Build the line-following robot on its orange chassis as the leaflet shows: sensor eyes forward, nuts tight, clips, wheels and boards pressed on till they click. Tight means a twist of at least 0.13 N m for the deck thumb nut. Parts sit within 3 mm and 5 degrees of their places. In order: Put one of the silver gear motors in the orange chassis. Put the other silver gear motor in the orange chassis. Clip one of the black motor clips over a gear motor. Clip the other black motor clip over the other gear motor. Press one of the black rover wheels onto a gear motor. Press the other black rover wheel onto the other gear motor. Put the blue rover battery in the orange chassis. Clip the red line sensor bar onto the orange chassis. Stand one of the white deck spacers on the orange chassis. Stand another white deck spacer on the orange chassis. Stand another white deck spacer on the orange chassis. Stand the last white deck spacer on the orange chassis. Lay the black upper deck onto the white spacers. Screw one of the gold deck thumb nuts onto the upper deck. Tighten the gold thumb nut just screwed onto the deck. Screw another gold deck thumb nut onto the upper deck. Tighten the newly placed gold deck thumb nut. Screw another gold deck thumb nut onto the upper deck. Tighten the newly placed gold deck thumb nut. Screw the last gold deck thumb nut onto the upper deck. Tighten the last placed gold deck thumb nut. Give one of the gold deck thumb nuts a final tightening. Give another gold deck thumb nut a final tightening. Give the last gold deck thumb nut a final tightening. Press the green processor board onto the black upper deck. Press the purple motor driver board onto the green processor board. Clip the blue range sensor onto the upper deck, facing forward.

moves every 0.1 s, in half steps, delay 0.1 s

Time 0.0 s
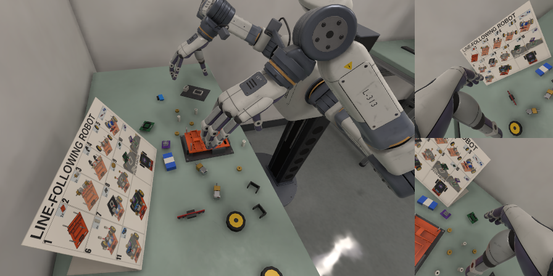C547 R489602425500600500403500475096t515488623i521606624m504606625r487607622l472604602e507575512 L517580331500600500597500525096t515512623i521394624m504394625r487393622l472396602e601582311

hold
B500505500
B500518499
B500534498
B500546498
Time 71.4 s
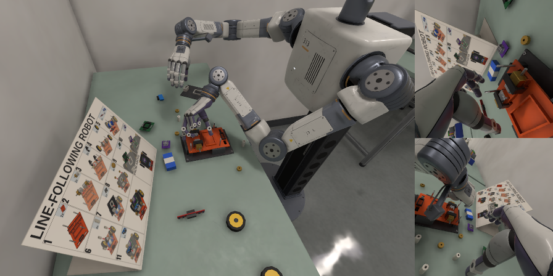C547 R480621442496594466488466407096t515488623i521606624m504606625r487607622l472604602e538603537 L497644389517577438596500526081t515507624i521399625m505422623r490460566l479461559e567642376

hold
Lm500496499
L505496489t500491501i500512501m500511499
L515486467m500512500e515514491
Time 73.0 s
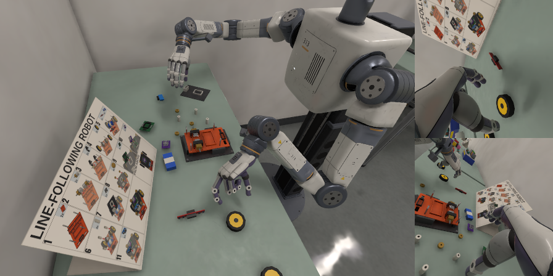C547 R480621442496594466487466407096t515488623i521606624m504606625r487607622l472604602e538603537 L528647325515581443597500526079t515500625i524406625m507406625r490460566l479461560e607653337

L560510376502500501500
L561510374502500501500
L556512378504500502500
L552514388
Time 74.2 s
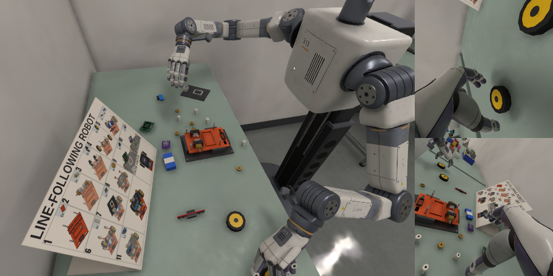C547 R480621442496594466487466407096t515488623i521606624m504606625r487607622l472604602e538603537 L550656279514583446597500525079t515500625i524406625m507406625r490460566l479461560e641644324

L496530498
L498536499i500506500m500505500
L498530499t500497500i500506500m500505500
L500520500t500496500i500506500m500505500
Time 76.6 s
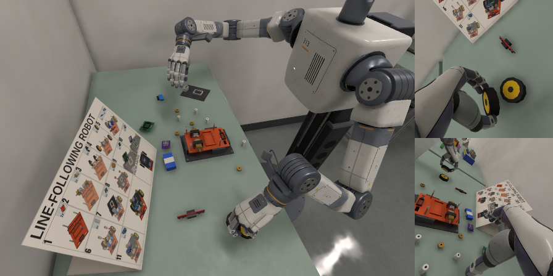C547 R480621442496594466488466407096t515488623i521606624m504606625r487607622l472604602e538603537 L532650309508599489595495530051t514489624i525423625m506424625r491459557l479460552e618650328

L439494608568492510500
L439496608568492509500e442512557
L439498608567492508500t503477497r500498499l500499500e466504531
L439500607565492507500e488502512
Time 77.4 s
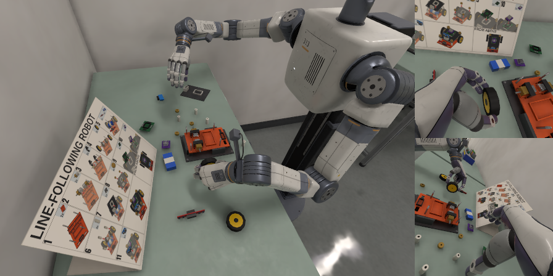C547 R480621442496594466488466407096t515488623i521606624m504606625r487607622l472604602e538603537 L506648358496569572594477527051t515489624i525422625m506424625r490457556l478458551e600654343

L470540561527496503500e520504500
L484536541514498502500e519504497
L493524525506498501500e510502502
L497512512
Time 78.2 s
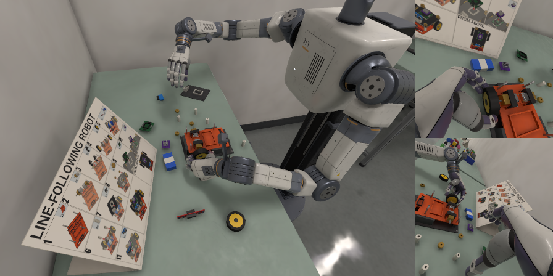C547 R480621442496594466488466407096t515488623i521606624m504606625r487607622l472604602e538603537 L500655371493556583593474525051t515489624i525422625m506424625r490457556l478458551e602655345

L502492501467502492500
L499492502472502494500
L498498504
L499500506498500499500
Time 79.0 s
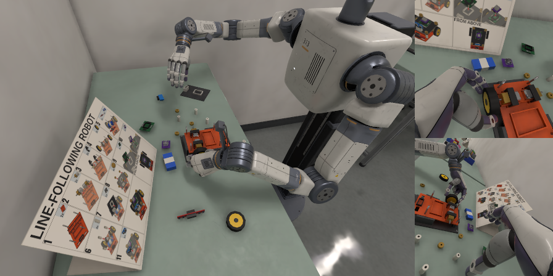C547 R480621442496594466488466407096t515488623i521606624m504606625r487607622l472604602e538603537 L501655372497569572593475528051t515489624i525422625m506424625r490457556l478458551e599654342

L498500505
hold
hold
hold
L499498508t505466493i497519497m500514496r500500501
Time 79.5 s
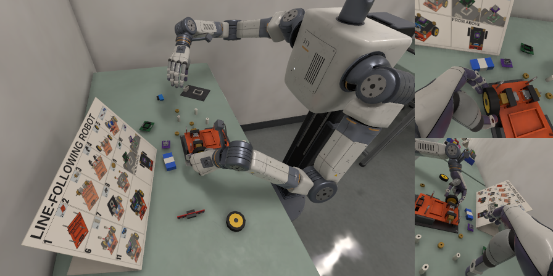C547 R480621442496594466488466407096t515488623i521606624m504606625r487607622l472604602e538603537 L500655373497569572593475528051t515489624i525422625m506424625r490457556l478458551e599654343

L498498514t506456488i497524495m499519494
L496500518t505456487i497524494
L496500518t505454486i497527493m500521493
L495500522r500500499
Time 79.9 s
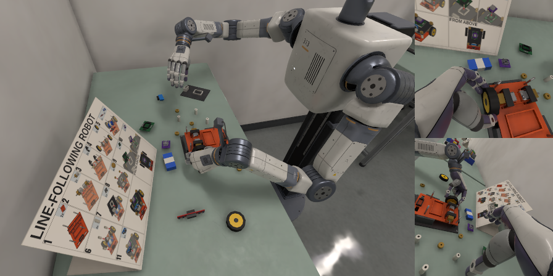C547 R480621442496594466488466407096t515488623i521606624m504606625r487607622l472604602e538603537 L500654375497569572593475528050t515488624i524422626m505424625r490457556l478458551e598654344

L494500528500500500500m500522492e495498498
L493500534e495496491
L494502537t507454485i497525493e496496494
L495504535e497500501
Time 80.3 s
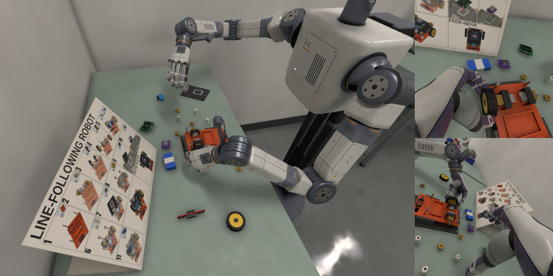C547 R480621441495594466488466407096t515488623i521606624m504606625r487607622l472604602e538603537 L499654376496570571592475530049t511488624i524424626m504424625r490457556l478458551e597653343

L496504533
L498504525
L502504516
L503504508
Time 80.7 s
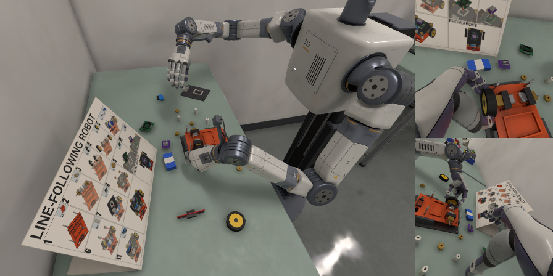C547 R480621441495594466488466407096t515488623i521606624m504606625r487607622l472604602e538603537 L499654376496570571592475530049t509489624i524424625m504424625r490457556l478458551e597653341

L504504502
L504504502
Lt507454486i497524494
hold
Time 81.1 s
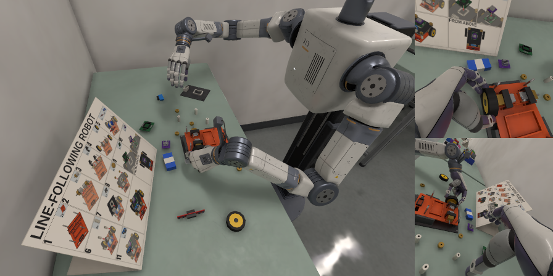C547 R480621442496594466487466407096t515488623i521606624m504606625r487607622l472604602e538603537 L499654375496569572592475529049t512488624i525424625m505424625r490457556l478458551e598653340

hold
L502500496
L502500490
hold
L501500494
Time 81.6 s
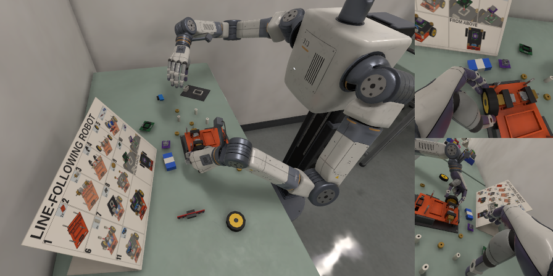C547 R480621442496594466487466407096t515488623i521606624m504606625r487607622l472604602e538603537 L499654375497569572592475529049t512488624i525423626m505424625r490457556l478458551e598653340

Lt504454486
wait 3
Ri501500500r500492501l500498501
Ri502500500m501500500r500462496l502480507
Ri502500500m502500500r502437471l505449498
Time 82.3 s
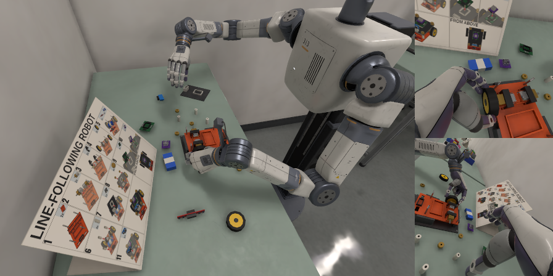C547 R480621442496594466487466407096t515488623i522606624m504606625r487601622l472603603e538603537 L500654375496569572592475529049t513488624i525423626m505424625r490457556l478458551e598653339

Rm502500500r502447450l507438471 Lt503454486
Rr502474452l505459452
Rr501495473l502486462
Rl500500483
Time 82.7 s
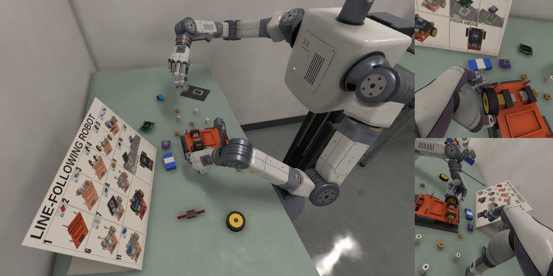C547 R480621442496594466487466407096t515488623i523606624m506606625r489540572l479538569e538603537 L500654375496569572592475529049t512488624i525423626m505424625r490457556l478458551e598653339

Rl501500498
Rt500511501i501492501m500488500r500501498l501501497 L499500497t500476496i499513498m500511497
Rt500512501r500501499 L498500504t501500500i500501500m500501500
Rt500507501i500493501m500490500 L498500505t500502500i500498500m500498500
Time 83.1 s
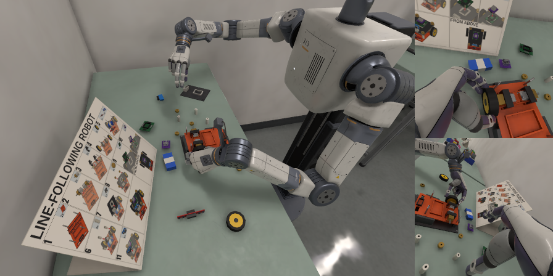C547 R480621442496594466488466407092t515494624i524601625m506600625r490540566l479539561e538603537 L500654375496569572592475529050t512489624i525423626m505424625r490457556l478458551e598653340

Rt500503500i500495500 L498500505t500504500i500496500m500495500
Rt500509501i500495501m500496500r500500499l500500499 Lt501508499i499490499m500488500r500501502l500501501
Rt500502500i500498500m500499500r500499500l500499500 Lt502506500m501487500r500503503l501502505
Rt500508501i500497501m500496500r500500499l500500499 Lt502501500i499495500m501494500r500502506l500501503
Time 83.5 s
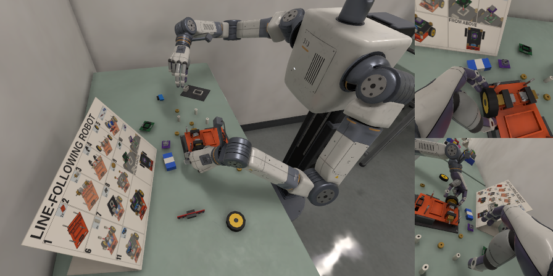C547 R480621442496594466488466407076t515503625i524594626m506592625r490540566l479539559e538603537 L499654375497569572592475528064t513495624i525416625m505416625r490458557l478458552e598653340

Rt500496499i500500499m500502500r500500501l500500501 Lt502497500m501500500r500501504l501502505
Lt501496500i500501500m500502500l500501504
Rt500495499 Lr500500502
Ri500501500 L505494485498504505500r500500502l500500502
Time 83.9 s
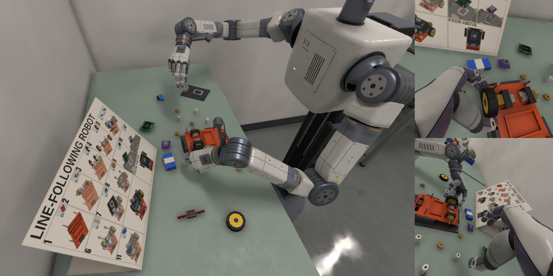C547 R480621442496594466488466407078t515501624i524593625m506594625r490540566l479539560e538603537 L499654375497569572593475528065t515494624i524413625m506413625r490459562l478461558e598653340

L512486459492510512500r500500502
R506496487 L516472444484522526500r500500502l501500501
R514492464501498503500 L517458442476538544500r500500502
R527498433501494507500 L516448450469552554500r500500502
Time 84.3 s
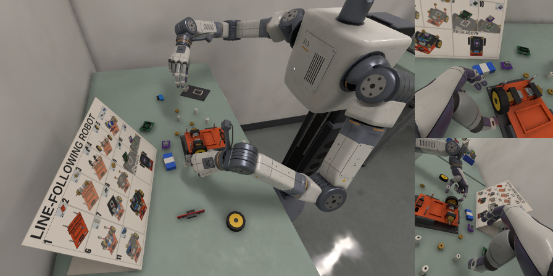C547 R481620440496594466488466407079t515500624i524594625m506594625r490540567l479539560e538603537 L501650367495574567598489519064t515493624i524413625m506413625r490460564l479461559e601651334

R539514403501492512500 L513448456465558554500
R548528383502488514500 L510450463464558552500
R551532372503486517500 L510452463463560549500e493466453
R553534370504484519500 L513450462460564546500e483462455
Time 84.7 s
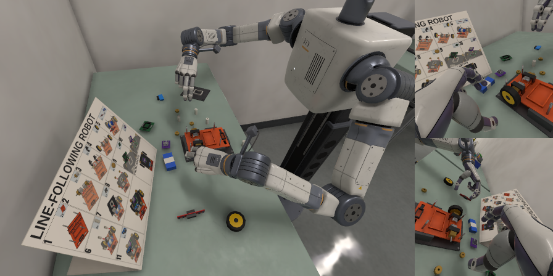C547 R489624420490594467497467406079t515500624i524594625m506594625r490540567l479539560e532607529 L504640358488586550593527476064t515493624i524413625m506413625r490460566l479461559e604645321

R553534370504484521500 L513446460460566541500
R553532372503484523500 L515436452463558534500
R553532372505482524500 L517422437472546525500
R552532374506482525500 L519414428481530513500
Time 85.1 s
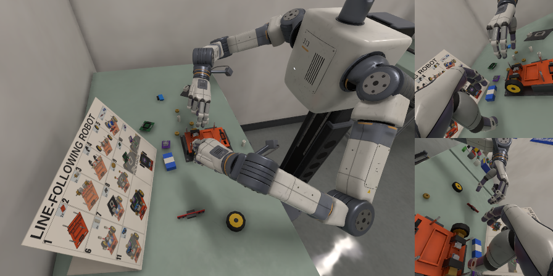C547 R499631393479593468513470405079t515500624i524594625m506594625r490540567l479539560e523614510 L507628348481593531564536432064t515493624i524413625m506413625r490460566l479461559e599635311

R553534370506482525500 L519416428
R553534372506482525500 L515440447
R555536371509482524500 L507470475500500500500
R553534372509482524500
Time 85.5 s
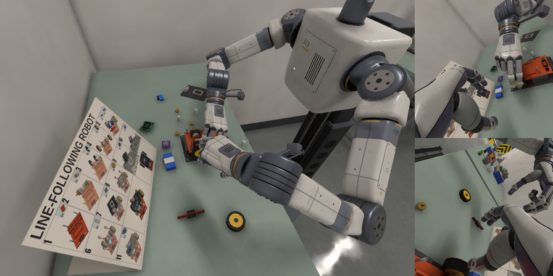C547 R510638366468590470530479407079t515500624i524594625m506594625r490540567l479539560e519619485 L510613335480594527556534424064t515493624i524413625m506413625r490460566l479461559e596625303

R550534373510484522500
R552534374508486521500
R554534373509486519500e516462371
R551534376508488517500e511434378
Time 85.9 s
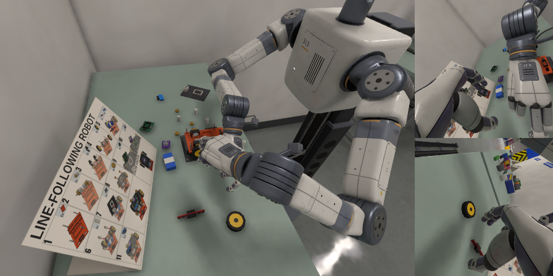C547 R521645340458586472543492410079t515500624i524594625m506594625r490540567l479539560e521618458 L510613335480594527556534424064t515493624i524413625m506413625r490460566l479461559e596624303

R542534387505490513500e526446387
R533540412502494510500e540480410 L500500500
R523544444502496505500e538504445
R510538474
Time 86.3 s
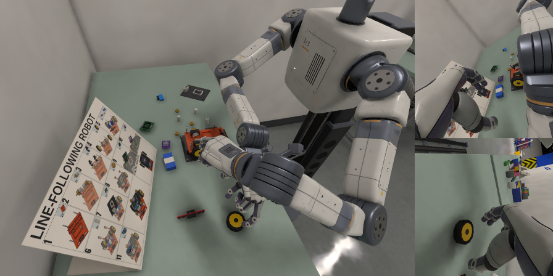C547 R529652318451583472549500413079t515500624i524594625m506594625r490540567l479539560e527609434 L510613335480594527556534424064t515493624i524413625m506413625r490460566l479461559e596624303

R501520492
hold
hold
hold
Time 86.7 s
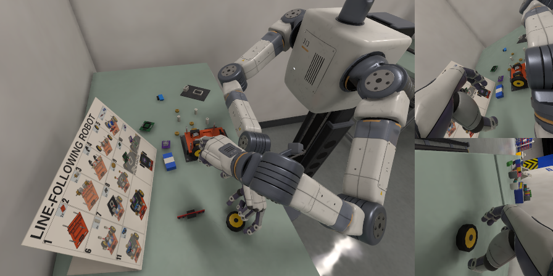C547 R530656316451583472549500413079t515500624i524594625m506594625r490540567l479539560e530610430 L510613335480594527556534424064t515493624i524413625m506413625r490460566l479461559e596624303

R498516499t500506500i500495500m500495500
R498532499
R500538500t500506500i500495500m500495500
R502532501t500506500i500495500m500495500
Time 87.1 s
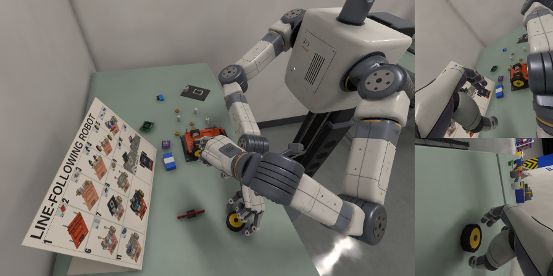C547 R530660316451583472549500413070t515505624i524589625m506590625r490540567l479539560e531612430 L510613335480594527556534424064t515493624i524413625m506413625r490460566l479461559e596624303

R500518500t500505500i500495500m500495500
Rt500505500i500495500m500495500
Rt500505500i500495500m500495500
Rt500505500i500495500m500495500
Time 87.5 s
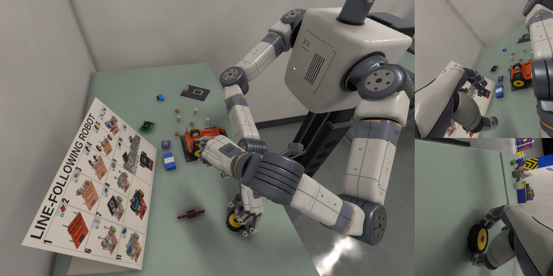C547 R530663316451583472549500413058t515510624i524583625m506584625r490540567l479539560e532614430 L510613335480594527556534424064t515493624i524413625m506413625r490460566l479461559e596624303

Rt500499500i500495500m500495500
Rt500504500i500498500m500498500r500500499l500500499
Rt500514499i499496500m500496499r500500497l500500498
Rt501524497i499493499m500493498l501500497
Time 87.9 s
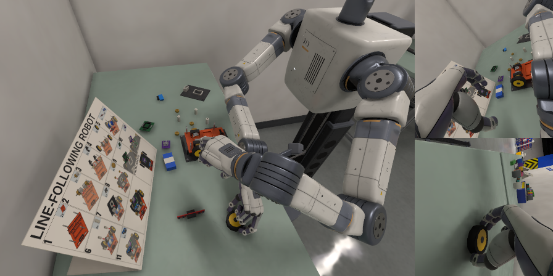C547 R530663316451583472549500413056t515510624i524581626m506581626r490540566l478539560e532614430 L510613335480594527556534424064t515493624i524413625m506413625r490460566l479461559e596624303

Rt501523497i499491499m500491498r500500497
Rt502523496i499488498m500488497r500500497l501501497
Rr500500497
R500486500r500500497l500500498 L495488491
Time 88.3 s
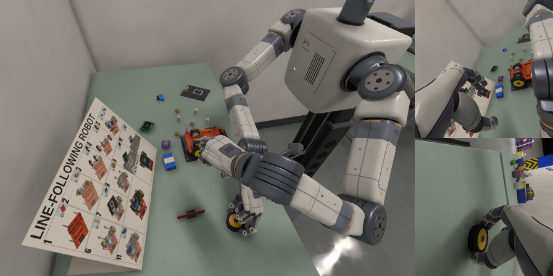C547 R530663316451583472549500413053t515513624i524581625m506582625r490540562l479540556e532614431 L510613335480594527556534424064t515493624i524413625m506413625r490460566l479461559e596624303

R500460500i499488499r500500497l500500498 L489468475
R499426502 L480450447
R498396504497504497500r500501497l500501498e468444503 L469440418
R489386526490510489500e447432531 L464438405
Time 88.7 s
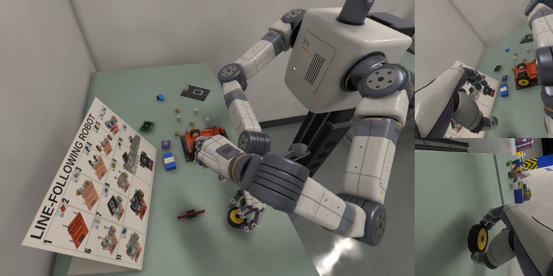C547 R530652316452583472549499413053t515513624i524581625m506581625r490540559l479540554e530610431 L507606327480594527556534424064t515493624i524413625m506413625r490460566l479461559e592620301

R473400560479520478500e431446576 L463446411
R458436599471530467500r500501499l500501498e435494622 L473462438
R450472622464538458500e460552653 L485480474
R446496636463544451500
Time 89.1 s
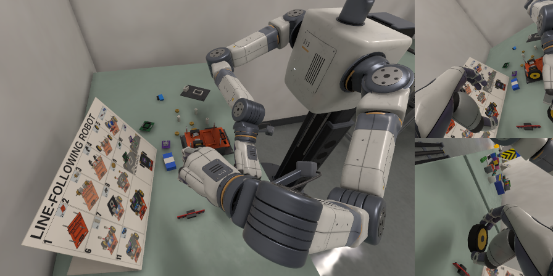C547 R524634330461585466533478408053t515513624i524581625m506581625r490541557l478541552e518601445 L501596311480594528556535424064t515493624i524413625m506413625r490460566l479461559e583608299

R445504638462546444500r499501499 L502500501
R444506635463550440500 L503502499
R444508631465550436500
R445508629468552433500
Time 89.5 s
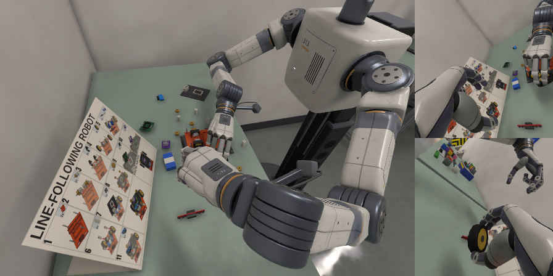C547 R514634358482586452486449415053t515513624i524581625m506581625r490542556l478542551e520621479 L501596311480594527556534424064t515493624i524413625m506413625r490460566l479461559e582607298

R446508627474550431500
R447510630477548428500
R447510630481548426500
R446510631485546425500e546488599
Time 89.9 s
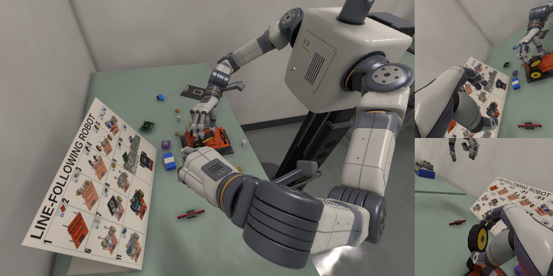C547 R503635384505578438435455439053t515513624i524581625m506581625r490542556l478542551e534632503 L501596311479594527556534424064t515493624i524413625m506413625r490460566l479461559e582607298

R445510633488542424500
R445518633491536426500
R449534624495530432500
R460558596497526442500
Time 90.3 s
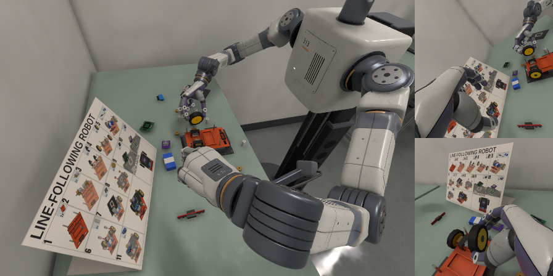C547 R493637410524565428407495464053t515513624i524581625m506581625r490542556l478542551e543627523 L501596311479594527556534424064t515493624i524413625m506413625r490460566l479461559e582607298

R477584551500520452500
R494586508500512465500
R502564481500508480500
R503534477500504491500
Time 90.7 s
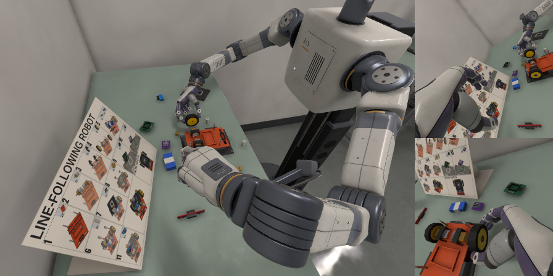C547 R489652419534555424406524476053t515513624i524581625m506581625r490542556l478542551e547626529 L501596311480594527556534424064t515493624i524413625m506413625r490460566l479461559e582607298

hold
R501502498
hold
hold
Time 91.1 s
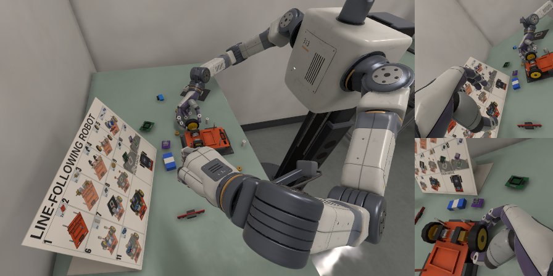C547 R490655417534554423406526477053t515513624i524581625m506581625r490542556l478542551e547628526 L501596311480594527556534424064t515493624i524413625m506413625r490460566l479461559e582607298

R503500497
R504500495500502500500
R504500495
R502500495
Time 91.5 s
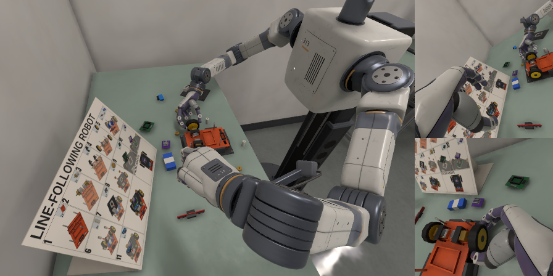C547 R490655416533554423406526478053t515513624i524581625m506581625r490542556l478542551e547629526 L501596311480594527556534424064t515493624i524413625m506413625r490460566l479461559e582607298

R501500494
R501500494
R501500494
R502500495
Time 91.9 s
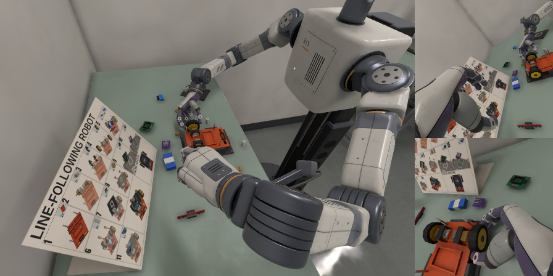C547 R490655415533555423406526478053t515513624i524581625m506581625r490542556l478542551e547629525 L501596311480594527556534424064t515493624i524413625m506413625r490460566l479461559e582607298

hold
hold
hold
R501500492504498502500t503527495i498485498m500486498r500501500
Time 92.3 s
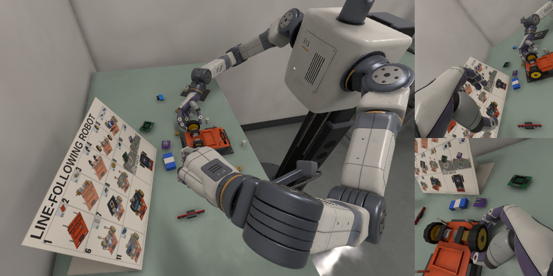C547 R491655414533554423406526478053t515513624i524581625m506581625r490542556l478542551e547630524 L501596311480594527556534424064t515493624i524413625m506413625r490460566l479461559e582607298

R502498486505498502500t505540488i497478496m500480495l500500501
R504498480t505544486i497477495m500478494
R504500480t505545485i498475495m500477494
R507500479l501500500
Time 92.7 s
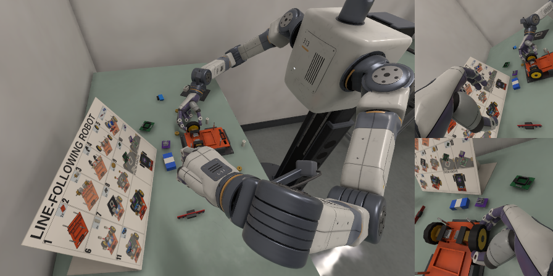C547 R491655412533557425406525478052t515514624i523580625m506581625r490543556l478542551e545630523 L501596311480594527556534424064t515493624i524413625m506413625r490460566l479461559e582607299

R510500474
R510500467
R512502464t506545485i498477495m500477493
R513502466
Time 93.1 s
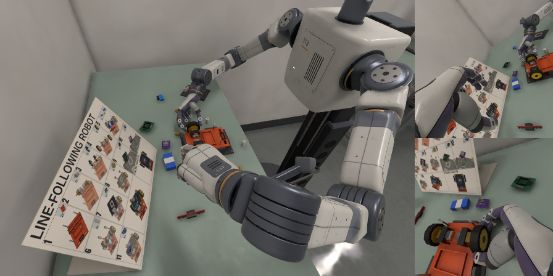C547 R491654411533557425406525478052t512513624i524579625m506581625r490543556l478542551e545631521 L500596312480594527556534424064t515493624i524413625m506413625r490460566l479461559e582607299

hold
R512504479
R509504489
R508504497
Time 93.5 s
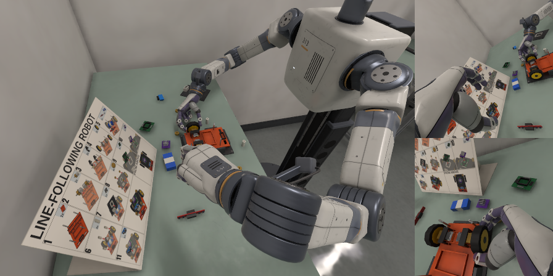C547 R491654411533557425406526479051t510513624i524578625m506580625r490543556l478542551e544631520 L501596312480594527556534424064t515493624i524413625m506413625r490460566l479461559e582607299

R505504502
hold
hold
R505502498
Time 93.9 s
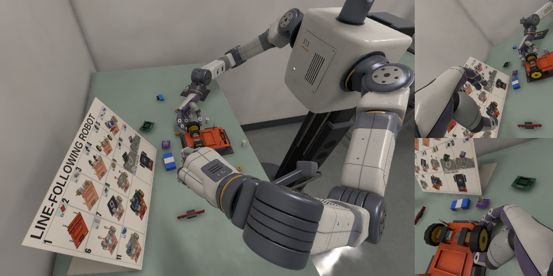C547 R491655411533557425406525478052t513513624i525579625m506580625r490543556l478542551e545631522 L501596311480594527556534424064t515493624i524413625m506413625r490460566l479461559e583607298

Rt505546485
hold
R504502502
R499500508
R496500509
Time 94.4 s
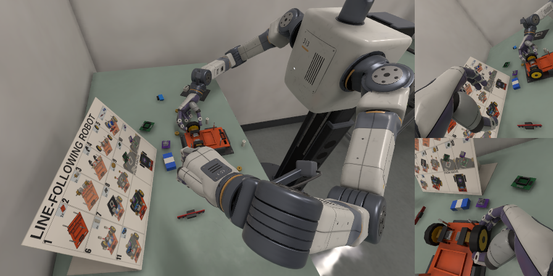C547 R491655412533557424406525478052t513513624i525579625m506580625r490543556l478542551e545630522 L501596311480594527556534424064t515493624i524413625m506413625r490460566l479461559e582607298

hold
R498500504t503546485
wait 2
R501500498t501525496i498489499m500488498
R501500494t501500500i500499500m500499500
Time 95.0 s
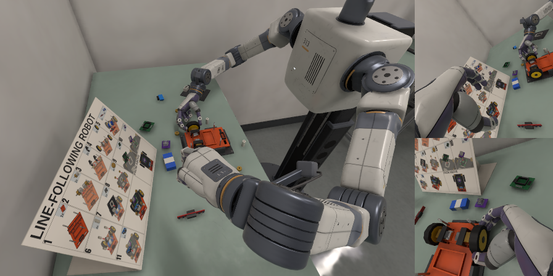C547 R490655412533557425406526478051t513513624i525578625m506580625r490543556l478542551e545630523 L501596311480594527556534424064t515493624i524413625m506413625r490460566l479461559e582607298

R501500494t500498500i500502500m500502500
Rt501496500i500504500m500504500
Rt501491499i500509500m500509500r500499502l500499501
Rt502493500i499508500r500500504l500500503
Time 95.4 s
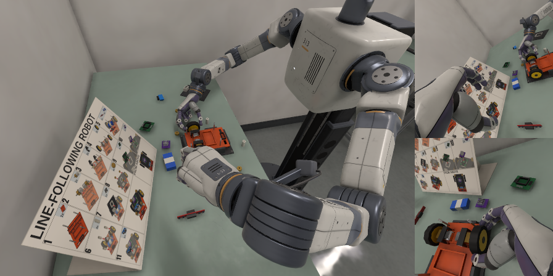C547 R490655412533557425406526478058t513509624i525581625m506583625r490543556l478542551e545630522 L501596311480594527556534424064t515493624i524413625m506413625r490460566l479461559e582607299

Rt501498500i499503500m500502500r500499504l500499504
R499500502t501503500m500498500r500497504
R496496518m500497500r500497504l501497504
R492488532r500499505l501498503
